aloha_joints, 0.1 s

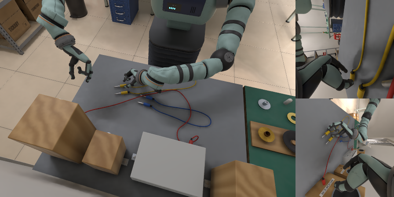R joints 66 88 -52 98 133 -51 -80, 592 -316 155, 66 -2 -75, -6 99 -9, 26, tips 12 13 104, 12 65 105, 5 37 62. L joints 77 12 -58 65 126 -70 -102, 485 -187 25, 29 -64 -71, 91 41 0, 13, tips 13 -22 104, 13 -57 106, 5 -37 62. Torso joints 174. Base. Camera 897 -2 635, -50 -9 -86, -23 97 3
[1.345, 0.205, -1.008, 1.142, 2.191, -1.227, -1.775, 0.16, 0.013, -0.022, 0.104, 0.013, -0.057, 0.106, 0.005, -0.037, 0.062, 1.159, 1.534, -0.899, 1.714, 2.316, -0.890, -1.396, 0.32, 0.012, 0.013, 0.104, 0.012, 0.065, 0.105, 0.005, 0.037, 0.062, 0.174, 0.000, 0.000, 0.000]

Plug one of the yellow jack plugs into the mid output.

[1.325, 0.187, -1.008, 1.112, 2.174, -1.218, -1.803, 0.16, 0.013, -0.022, 0.104, 0.012, -0.057, 0.105, 0.005, -0.037, 0.062, 1.160, 1.535, -0.899, 1.715, 2.316, -0.890, -1.395, 0.32, 0.012, 0.013, 0.104, 0.013, 0.066, 0.105, 0.005, 0.037, 0.062, 0.174, 0.000, 0.000, 0.001]
